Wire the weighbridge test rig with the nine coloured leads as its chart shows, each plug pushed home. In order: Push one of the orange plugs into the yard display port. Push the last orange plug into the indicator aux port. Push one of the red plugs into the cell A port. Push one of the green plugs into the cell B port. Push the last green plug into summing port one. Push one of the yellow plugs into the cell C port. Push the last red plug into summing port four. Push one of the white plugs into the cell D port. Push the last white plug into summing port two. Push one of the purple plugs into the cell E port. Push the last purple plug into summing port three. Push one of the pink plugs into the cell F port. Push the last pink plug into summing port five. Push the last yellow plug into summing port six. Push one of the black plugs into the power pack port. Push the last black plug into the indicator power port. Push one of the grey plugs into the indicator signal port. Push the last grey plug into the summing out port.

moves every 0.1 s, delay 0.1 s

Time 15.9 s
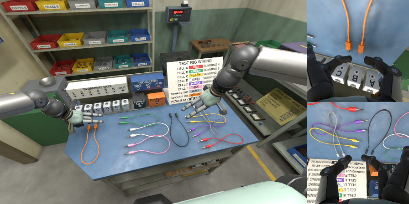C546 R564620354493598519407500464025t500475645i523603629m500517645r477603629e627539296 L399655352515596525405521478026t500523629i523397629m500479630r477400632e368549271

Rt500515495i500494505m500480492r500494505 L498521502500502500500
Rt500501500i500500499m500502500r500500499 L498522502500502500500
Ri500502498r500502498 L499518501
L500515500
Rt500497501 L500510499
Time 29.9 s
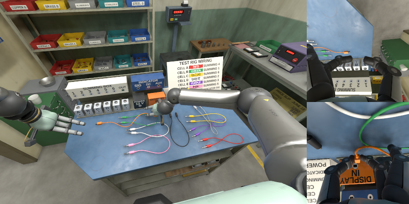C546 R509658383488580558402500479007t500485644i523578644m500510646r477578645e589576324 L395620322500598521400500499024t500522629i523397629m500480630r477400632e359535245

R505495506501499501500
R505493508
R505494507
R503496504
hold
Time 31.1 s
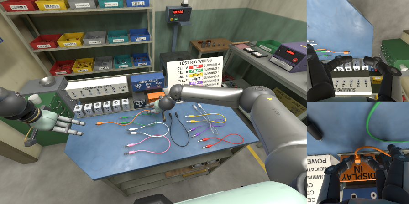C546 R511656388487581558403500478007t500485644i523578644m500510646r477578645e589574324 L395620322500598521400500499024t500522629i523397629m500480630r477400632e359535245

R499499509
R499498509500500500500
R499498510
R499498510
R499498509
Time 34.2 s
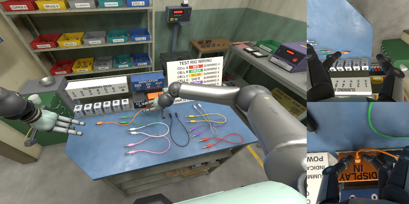C546 R510656392487581557403500477022t500479645i523603629m500519647r477601631e587574324 L395620322500598521400500499088t500557645i523397629m500451647r477401632e359535245

Lt500491500m500512500
Lt500491500m500512500
Lt500491500m500512500
Lt500491500m500512500
Lt500491500m500511500
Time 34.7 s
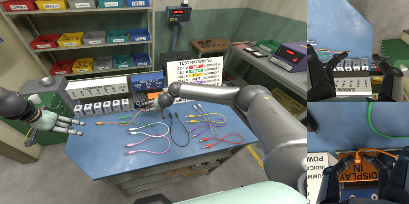C546 R510656392487581557403500477021t500480645i523603629m500519647r477602629e587574324 L395620322500598521400500499060t500546645i523397629m500468647r477401632e359535245

Lt500490500m500505500
Lt500489500m500505500
Lt500488500
Lt500488500m500502500
Lt500498500m500505499
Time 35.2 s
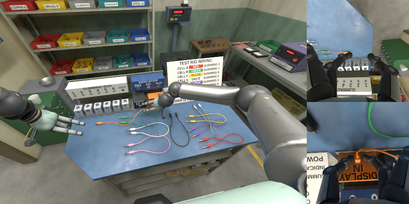C546 R510656392487581557403500477021t500480645i523603629m500519647r477602629e587574324 L395620322500598521400500499036t500532645i523397629m500479647r477401632e359535245

Lt500490497i500502502m500518494r500499499
Lt500498500i500501500m500499500r500496497
Lt500495500m500495501
R501499498 Li500498498
R501496496 Li500498498
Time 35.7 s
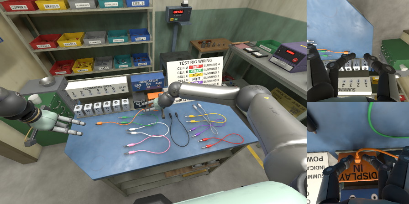C546 R510656392487581557403500477021t500480645i523603629m500519647r477602629e587574324 L395620322500598521400500499022t500524644i523400632m500484645r477399631e359535245

R502491494
R503481490e505490501 Li500496496
R503472486e506484502 Li500496496
R504462481499499499500
R503457478499497498500
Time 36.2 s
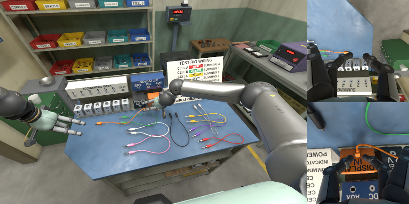C546 R511648388487581557403500477021t500480645i523603629m500519647r477602629e590569324 L395620322500598521400500499024t500522645i523401632m500480646r477397629e359535245

R500460476497493496500
R497466476495488493500
R492476477492482490500e488473507
R488485477490477488500e484464508 Le501500503
R487490478489474489500e483466507
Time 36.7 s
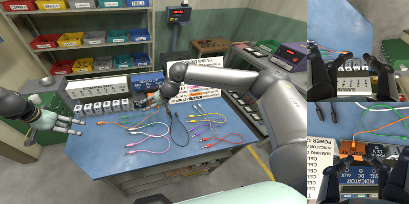C546 R509629376485586548409507459021t500480645i523603629m500519647r477602629e590557326 L395620322500598521400500499024t500522645i523401633m500480646r477397629e359535245

R486492478489471490500e483469505
R486493478489470491500e483474504
R485493478489470493500e483483504
R485494478489469495500e483484503
R485494478490469497500e480483503 L501499499
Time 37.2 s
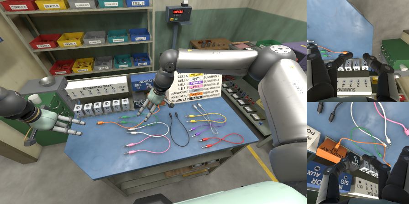C546 R501625363482596521445508417021t500480645i523603629m500519647r477602629e582542329 L395620322500598521400500499024t500522645i523401633m500480646r477397629e359535245

R486493479491471499500e484487502
R487494480491472500500
R489495483492475501500
R491496486493480502500
R496498491496489502500
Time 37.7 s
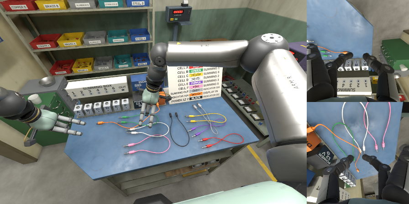C546 R492622352480598494496493400021t500480645i523603629m500519647r477602629e573536330 L395620322500598521400500499024t500522645i523401633m500480646r477397629e359535245

R500499496499496501500
hold
hold
hold
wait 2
R502500500
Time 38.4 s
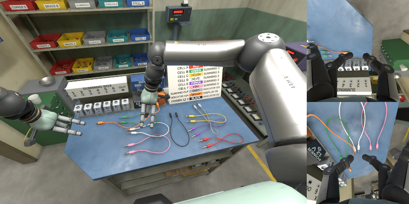C546 R491622350480597489507490401021t500480645i523603629m500519647r477602629e572536330 L395620322500598521400500499024t500522645i523401633m500480646r477397629e359535245

hold
R502499499
hold
hold
B500503500
B500513500
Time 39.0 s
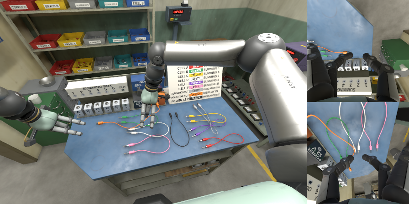C546 R491622350480597489506490401021t500480645i523603629m500519647r477602629e572536330 L395620322500598521400500499024t500522645i523401633m500480646r477397629e359535245

B500526500
B499538500
B499548501
B499554501
B499556500
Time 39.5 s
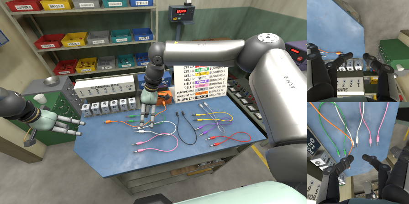C546 R490622350480597488507490401021t500480645i523603629m500519647r477602629e571536330 L395620322499598521400500499024t500522645i523401633m500480646r477397629e358535244

B499554500
B499548500
B500541500
B500530500
B500518501
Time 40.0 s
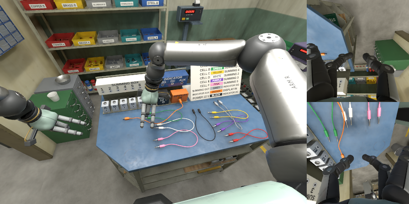C546 R492622350480597489506490401021t500480645i523603629m500519647r477602629e574536330 L396620322500598521400500499024t500522645i523401633m500480646r477397629e360535245

hold
hold
hold
hold
hold
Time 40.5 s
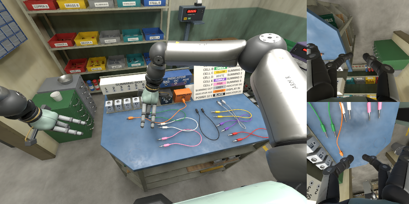C546 R492622350480597489506490401021t500480645i523603629m500519647r477602629e572536330 L396620322499598521400500499024t500522645i523401633m500480646r477397629e359535245

hold
hold
hold
hold
hold
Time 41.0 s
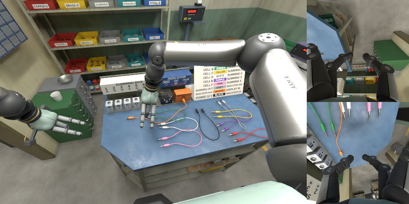C546 R491622350480597489506490401021t500480645i523603629m500519647r477602629e573536330 L395620322500598521400500499024t500522645i523401633m500480646r477397629e359535245

Rt500498501m500502501
Rt500485505m500514504
Rt500466505m500534504
Rt500452500m500547500 L501499499
Rt500456496m500542496
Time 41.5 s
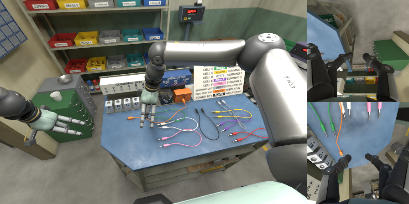C546 R491622350480597489506490401046t500468649i523603629m500532651r477602629e572536330 L395620322500598521400500499024t500522645i523401633m500480646r477397629e359535245

Rt500470494
hold
hold
hold
R490506506t500502500m500497500
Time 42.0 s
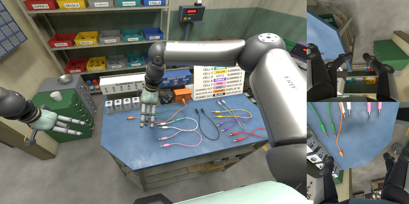C546 R491622350480597489506490401126t500426645i523603629m500573647r477602629e572536330 L395620322500598521400500499024t500522645i523401633m500480646r477397629e359535245

R479514513t500506500m500494500
R471519517t500509500m500491500
R466521520500501500500t500510499m500490499
R464523522t500509499m500490499
R463525522t500508500m500489500
